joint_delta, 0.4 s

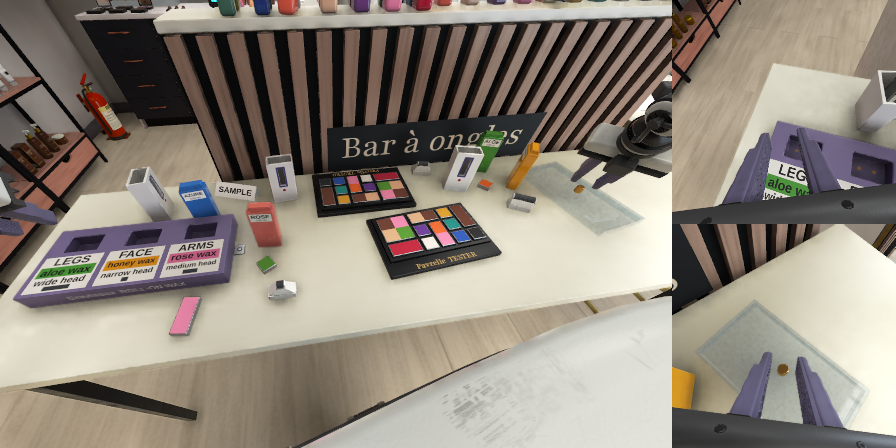R joints 91 100 -94 88 -117 65 55, 379 -756 56, 28 -49 -83, -86 -50 0, 32. L joints 102 64 -99 107 -117 69 60, 591 352 117, 60 12 -79, 20 -98 0, 35. Torso joints 264. Base. Camera 144 -28 431, 62 -24 -74, -35 -94 0

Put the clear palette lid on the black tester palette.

R483499481498496467518500 B500500500
